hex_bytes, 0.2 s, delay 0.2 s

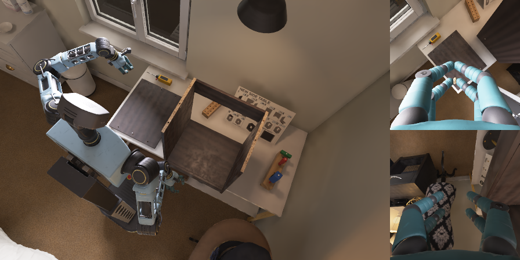R 22 1513 301, 42 87 -27, 54 0 84, 40, tips 19 -28 131, 19 28 131, -19 28 131, -19 -28 131. L -274 1178 880, 38 91 17, 39 1 -92, 0, tips 19 6 130, 19 -7 131, -19 -10 131, -19 10 131. Base. Camera 2448, 7 91 40, 100 -8 0

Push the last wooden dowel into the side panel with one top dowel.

7FD802804800800800A4D800800800800800800800800800800800800913A197AF77C80A934FFF800800800800800800800800800800800800800800800
